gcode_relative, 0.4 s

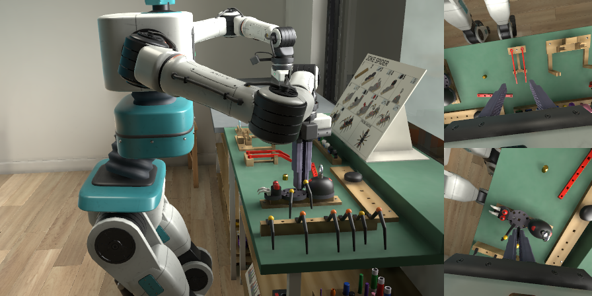R 397 -149 72, 0 -1 -100, 96 26 0, 7. L 410 192 137, 0 0 -100, -2 100 0, 64. Base. Camera 161 -1146 497, 4 95 -31, 100 -5 -2

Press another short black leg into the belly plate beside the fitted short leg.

T1 G91 G1 X0.4 Y-0.2 Z-7.7 A0.0 B0.0 C0.0 S0.1
